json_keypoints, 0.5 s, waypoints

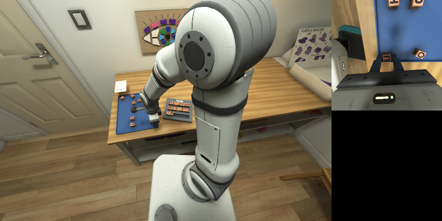R 343 234 31, 1 0 -100, 95 31 1, 32. Camera -3 153 620, 59 2 -80, 3 -100 0
{"arm": {"points": [342.6, 234.2, 151.4, 318.7, 226.0, 31.3, 368.0, 242.3, 31.6]}}

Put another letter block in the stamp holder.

{"arm": {"points": [342.8, 234.1, 151.8, 333.9, 230.9, 31.8, 352.8, 237.4, 31.9]}}
